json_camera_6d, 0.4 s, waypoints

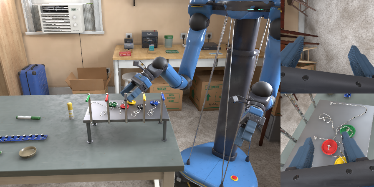R -65 10 1069, -72 68 -13, -48 -35 80, 59. L 380 174 843, -48 83 -28, 12 38 91, 94. Camera 636, 0 -92 -40
{"right": {"position": [-0.065, 0.010, 1.069], "rotation": [-0.504, -0.641, -0.579, -0.478, -0.352, 0.805], "gripper": 0.059}, "left": {"position": [0.380, 0.174, 0.843], "rotation": [-0.868, -0.406, 0.286, 0.122, 0.385, 0.915], "gripper": 0.094}}

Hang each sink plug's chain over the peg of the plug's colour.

{"right": {"position": [-0.078, 0.049, 1.080], "rotation": [-0.504, -0.640, -0.580, -0.478, -0.352, 0.805], "gripper": 0.059}, "left": {"position": [0.380, 0.174, 0.843], "rotation": [-0.868, -0.406, 0.286, 0.122, 0.385, 0.915], "gripper": 0.094}}
